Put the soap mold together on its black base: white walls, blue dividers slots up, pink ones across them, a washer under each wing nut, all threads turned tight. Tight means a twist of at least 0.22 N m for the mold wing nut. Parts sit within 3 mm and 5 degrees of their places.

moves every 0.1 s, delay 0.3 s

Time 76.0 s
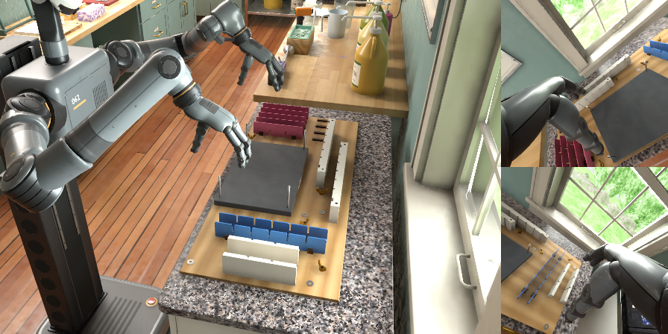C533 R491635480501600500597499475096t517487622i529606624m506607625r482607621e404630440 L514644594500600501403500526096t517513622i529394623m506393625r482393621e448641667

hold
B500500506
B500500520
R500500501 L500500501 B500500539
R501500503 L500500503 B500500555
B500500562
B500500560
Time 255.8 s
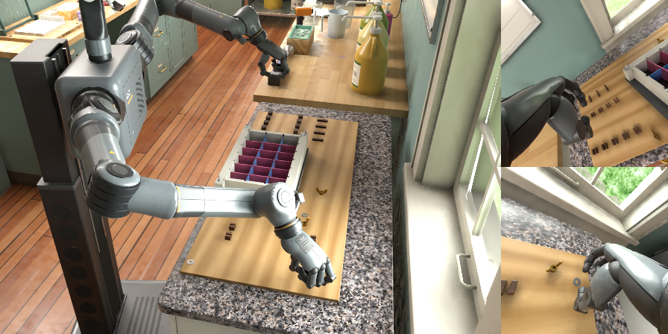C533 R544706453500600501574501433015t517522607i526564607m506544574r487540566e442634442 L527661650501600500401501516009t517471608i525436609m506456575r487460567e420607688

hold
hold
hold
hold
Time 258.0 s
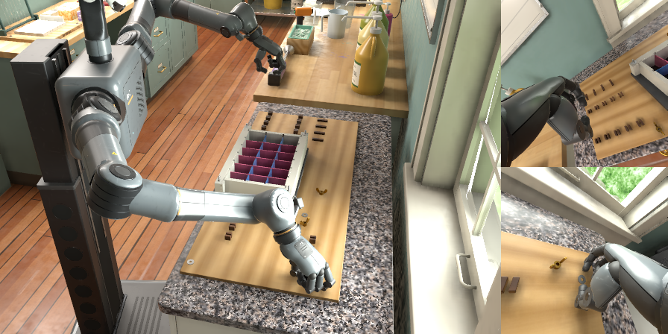C533 R544711453501600502573500432015t518525607i526568609m506544575r487540567e442635442 L524660654500600500401500511009t517471608i525436609m506456575r487460567e415610688

R500499500 L500499500
R500499500
R500500500
hold
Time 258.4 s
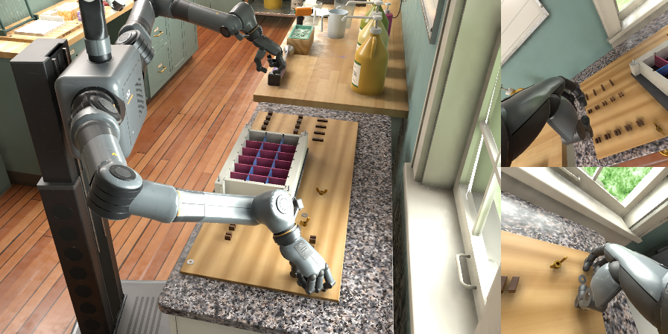C533 R544711453501600501573500432015t518525607i526568609m506544575r487540567e442636442 L524660654500600500401500511009t517471608i525436609m506456575r487460567e415609688

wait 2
Rt500505500i500495500
hold
Ri500495500
Ri500495500
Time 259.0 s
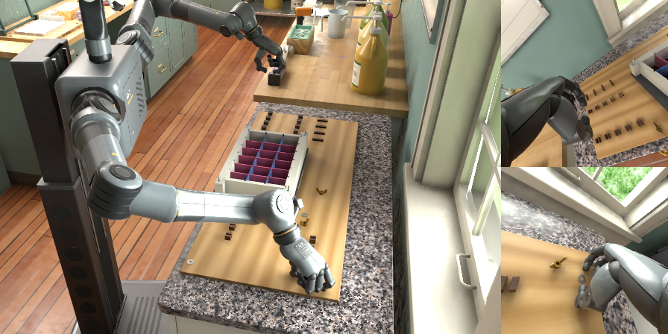C533 R544711453501600502573500432015t518525607i526568609m506544575r487540567e442636442 L524660654500600500401500511009t517471608i525436609m506456575r487460567e415610688

Ri500495500 L500500500
Rt500501500i500495500
Rt500502500i500495500
Rt500503500i500495500
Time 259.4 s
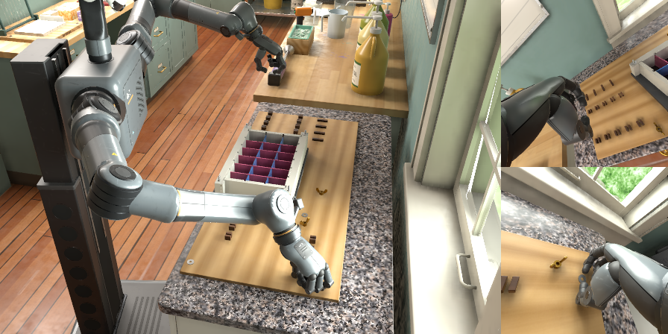C533 R544711453501600502573500432007t518530607i525563609m506544575r487540567e442636442 L524660654500600500401500511009t517471608i525436609m506456575r487460567e415610688

Rt500501500i500497500
Rt500501499i500498498m500500499
Rt500503498i500497497m500500497r500500497
R500501500
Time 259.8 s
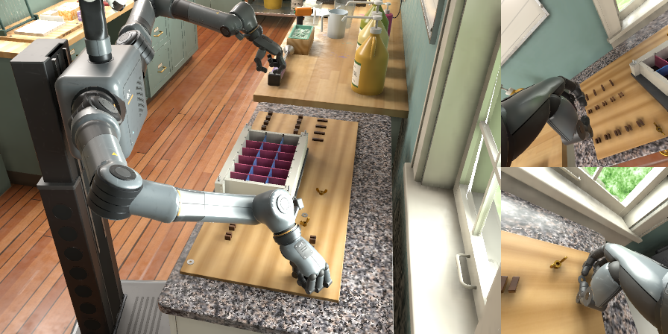C533 R544711453501600502573500432003t518531608i525557610m506544575r487540567e442636442 L524660654500600500401500511009t517471608i525436609m506456575r487460567e415610688

Rt501506498i500495498m500500497r500500497
R500501500m500500497r500500497
Rt501505498m500500497r500500497
Rm500500497r500500497
